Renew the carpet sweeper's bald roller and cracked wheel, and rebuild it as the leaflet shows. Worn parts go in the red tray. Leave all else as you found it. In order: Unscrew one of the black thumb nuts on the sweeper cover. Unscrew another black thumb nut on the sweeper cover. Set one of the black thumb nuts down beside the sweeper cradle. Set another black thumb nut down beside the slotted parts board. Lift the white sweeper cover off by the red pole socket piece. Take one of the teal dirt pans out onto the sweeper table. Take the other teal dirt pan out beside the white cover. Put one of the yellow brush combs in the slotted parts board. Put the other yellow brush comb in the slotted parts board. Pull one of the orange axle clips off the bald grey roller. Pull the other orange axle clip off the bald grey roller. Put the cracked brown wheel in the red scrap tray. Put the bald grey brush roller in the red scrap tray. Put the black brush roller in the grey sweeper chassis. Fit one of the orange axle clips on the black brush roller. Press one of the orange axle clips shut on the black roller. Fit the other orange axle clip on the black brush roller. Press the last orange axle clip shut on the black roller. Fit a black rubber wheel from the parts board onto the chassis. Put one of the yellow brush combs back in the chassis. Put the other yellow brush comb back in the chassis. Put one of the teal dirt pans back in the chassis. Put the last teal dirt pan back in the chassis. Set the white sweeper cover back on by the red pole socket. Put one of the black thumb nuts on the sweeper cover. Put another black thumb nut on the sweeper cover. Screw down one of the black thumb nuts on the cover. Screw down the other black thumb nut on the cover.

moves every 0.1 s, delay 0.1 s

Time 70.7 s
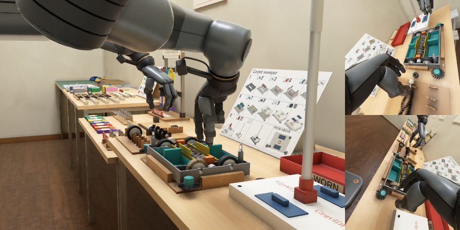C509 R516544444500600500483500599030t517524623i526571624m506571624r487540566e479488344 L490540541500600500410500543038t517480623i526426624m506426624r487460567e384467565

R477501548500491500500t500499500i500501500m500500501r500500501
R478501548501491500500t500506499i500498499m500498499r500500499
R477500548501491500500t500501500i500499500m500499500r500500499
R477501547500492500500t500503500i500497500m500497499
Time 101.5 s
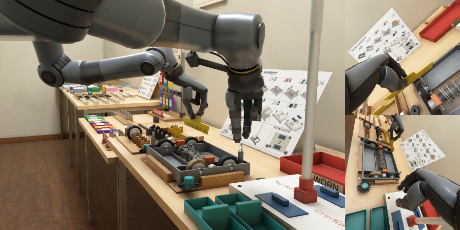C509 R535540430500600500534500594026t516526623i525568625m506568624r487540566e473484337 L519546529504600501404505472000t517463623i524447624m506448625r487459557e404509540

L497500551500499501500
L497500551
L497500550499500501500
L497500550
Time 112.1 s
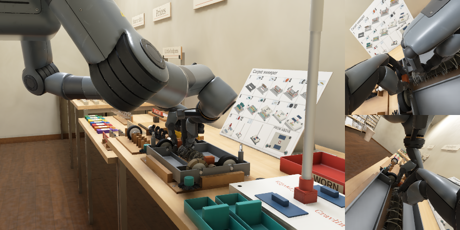C509 R511561493490593534472464589000t518546621i524554625m506550623r487541561e486507379 L506563509500600500415500447006t516469623i525436625m506456569r487460560e399517524

L501495501
Rt503521489m500489494r500501497 L501493500
R499516497i498480491 L501493501m500500497r500499498
Rm500490495r500501498 L502494501
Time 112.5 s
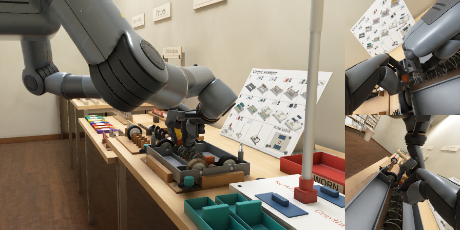C509 R511561493491593535472464589000t518548620i524555626m506547621r487542558e486507379 L506561509500600500415500447005t513468622i525437625m506456566r487460558e399517525

L502495501
Lt510472489m500499499r500498499
hold
hold
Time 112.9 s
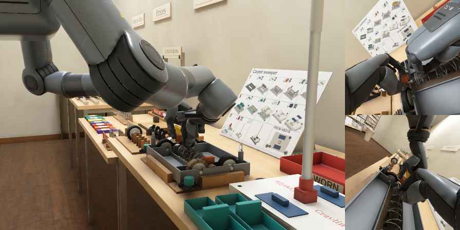C509 R511561493491593535472464589000t518549620i524555626m506547621r486543556e486507379 L506559509500600500415500447006t513468622i525437625m506456563r486458556e399517525

hold
hold
L503501502
hold
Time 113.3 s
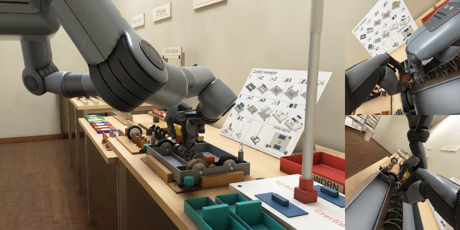C509 R511561493491593535472464589000t518549620i524555626m506547621r486543556e486507379 L506559509500600500415500447006t514469623i525437625m506455563r486457556e399517525

L503501502
hold
Lt510472488i497531484
R499515497 L502500500t510474490i498529486
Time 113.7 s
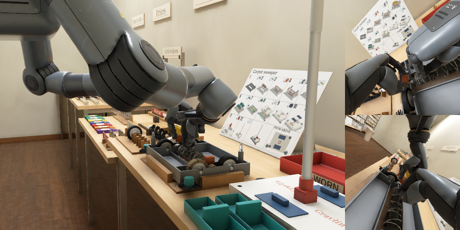C509 R511561493491593535472464589000t518549620i524555626m506547621r486543556e486507379 L506559509500600500415500447006t514469623i525437625m506455563r486457556e399517525

R499506497t502514493i499485493m500494497r500499502 L502492500t510478492i498525489
R500494496t500498500i500496497m500505501r500498506 L502483502t509481494i498522491
R504481490t499486503i501505499m500512503r500499507 L506477513t507483495i498520493
R507470482t499486503i501506500m500513503r500500507 L511477524500499500500t505484495i498518493e511495513
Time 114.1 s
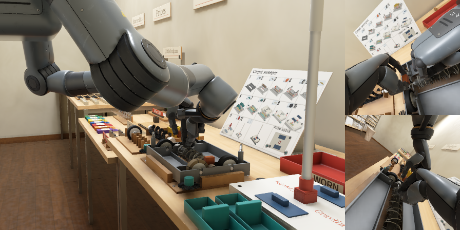C509 R512558491490594533472465590000t518545621i524556625m506551622r487541562e487506377 L508553512500600500415500447008t519471623i525437625m506455563r486457556e401516526

R510470471r500499505 L515485536t503485496i498517494e513493516
R514473463499501501500i500503500 L519495544500498500500t503485496i499516494e512492516
R517479457496507501500 L520504545t503486496i499515495
R517486454492514500500t500499500 L518511541499498500500i499514495
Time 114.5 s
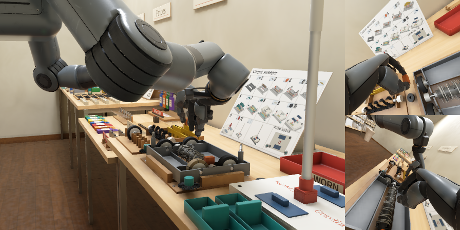C509 R518546476491595531477468592011t517533623i525561625m506561625r487540566e486500363 L515550529500600499416499445009t519472624i525437625m506455563r486457556e406513533

R516491453490517500500 L511522527t503486496
R516493452490518501500 L504532513
R516495452490518501500 L501537504t502487496
R516496452490518500500 L500538500
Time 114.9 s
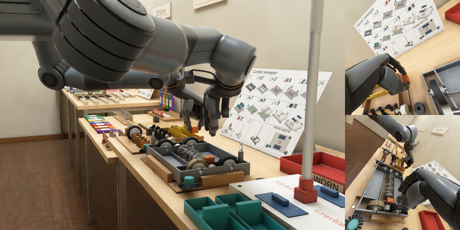C509 R525543457497598520499480598011t517533623i525561624m506561625r487540566e482494351 L518560537500600498417499444009t519471624i525437625m506455563r486457556e407513533

R517496453490518500500 L500532499
R517495454489518501500 L500523500
R514496460491516501500 L500515500
R511497469493512500500 L500510499t502489498i499510497
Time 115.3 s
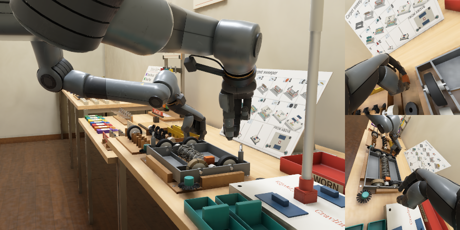C509 R533541437499600505526495597011t517533623i525561624m506561625r487540566e476486340 L519572537500600498417499444009t518472623i525437625m506455563r486457556e408514530

R506499482496507500500 L500505500t501496499i500504499
L500502500t500501500i500499500
R501500500499500500500 Lt500501500
Lt500502500i500498500
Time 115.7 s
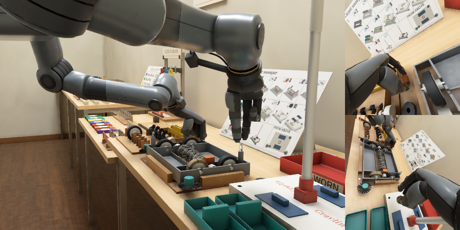C509 R535540430500600500534500594011t517533623i525561624m506561625r487540566e474483337 L519574537500600498417499444011t518473623i525436625m506455563r486457556e408515530

Lt500502500i500498500
Lt500505500i500494500m500500501r500501501
Lm500501505r500501505
Lm500500506r500501505
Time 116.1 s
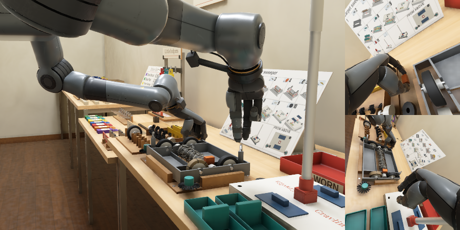C509 R535540430500600500534500594011t517533623i525561624m506561625r487540566e474483337 L518574537500600498417499444018t517477624i526431625m506456565r487458557e408515530

L499499500i500498500m500500506r500501505
L498499500t499500500m500500506r500501505
L498499500m500500505r500501505
Lm500500504r500501504
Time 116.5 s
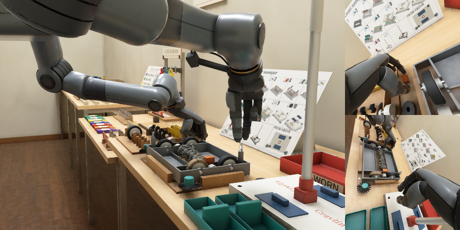C509 R535540430500600500534500594011t517533623i525561624m506561625r487540566e474483337 L518574537500600498417499444019t517479624i526429625m506456573r487459564e407515530

Lm500500502
hold
L500498500
L500486500e500497506
L500473500e499496509
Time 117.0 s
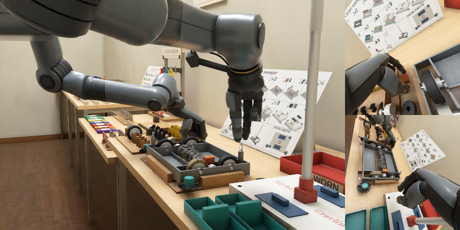C509 R535540430500600500534500594011t517533623i525561624m506561625r487540566e474483337 L518573537500600498417499444019t517478624i526429625m506456575r487460566e407515530

L500461499e500496509
L499454500e501495509
L500458500
L500469500
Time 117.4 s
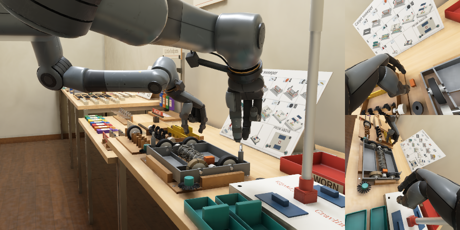C509 R535540430500600500534500594011t517533623i525561624m506561625r487540566e474483337 L518555537501600498417500444019t517478624i526429625m506456575r487460566e407512534

L500484500
L500494500
hold
hold
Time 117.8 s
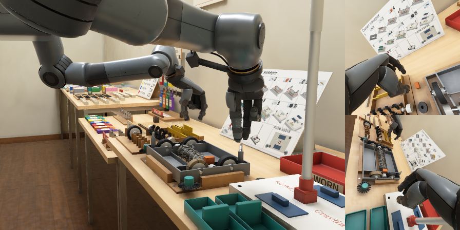C509 R535541430500600500534500594011t517533623i525561624m506561625r487540566e474483337 L518549537500600498417499444019t517478624i526429625m506456575r487460566e408512535

L500501500
hold
hold
L501501500
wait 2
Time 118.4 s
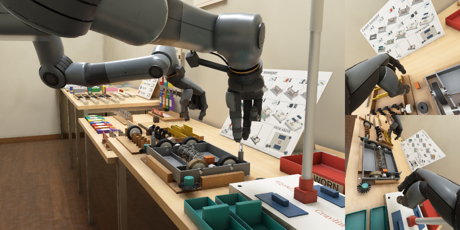C509 R535540430500600500534500594011t517533623i525561624m506561625r487540566e474483337 L518549537500600498417499444019t517478624i526429625m506456575r487460566e408512535

hold
Lt500501500i500498500m500500501
Lt500508502i501490502m500499512
Lt500520502i502478502m500486534
Lt500529499i503470499m500456546
Lt501526496m500442536
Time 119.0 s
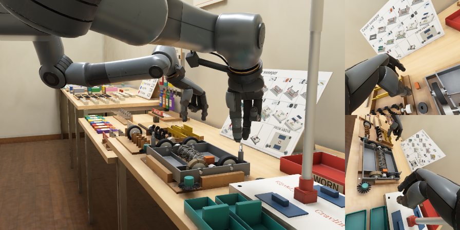C509 R535541430500600500534500594011t517533623i525561624m506561625r487540566e474483337 L518549537500600498417499444055t516497626i528407627m506443609r487460566e408512535

Li501487496m500452516
Lm500473502
Lm500490499
hold
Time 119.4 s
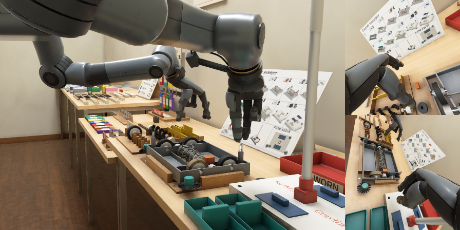C509 R535541430500600500534500594011t517533623i525561624m506561625r487540566e474483337 L518549537500600498417499444096t517512622i529398625m506394625r487460566e408512535

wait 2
Rt500496501i500506502m500498498
Rt500483503i502519504m500488487
Rt500467502i503534502m500482469
Rt500461498i503536497m500486459
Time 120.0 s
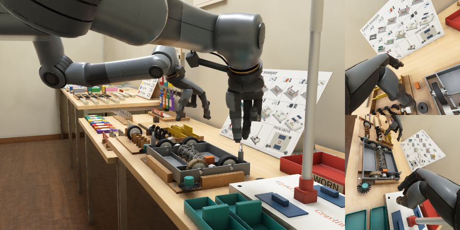C509 R535541430500600500534500594023t516523625i526574628m506553617r487540566e474483337 L518549537500600498417499444096t517513621i529398625m506393625r487460566e408512535

Rt501470495i503525495m500495468
Rm500500483
Rt500493498m500500495
Rm500501496
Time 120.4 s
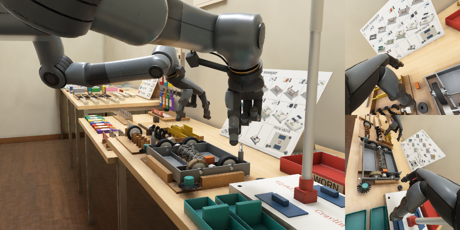C509 R535541430500600500534500594066t517490622i529601625m506543579r487540566e474483337 L518549537500600498417499444096t517513621i529398625m506393625r487460566e408512535

hold
hold
hold
R499501503500503500500t500504501i500498500 L498499495500506499500t500488502i500502500m500504500
R498501507500506500500t500509502i499493500 L497499490500513497500t500487502i500503500m500505500
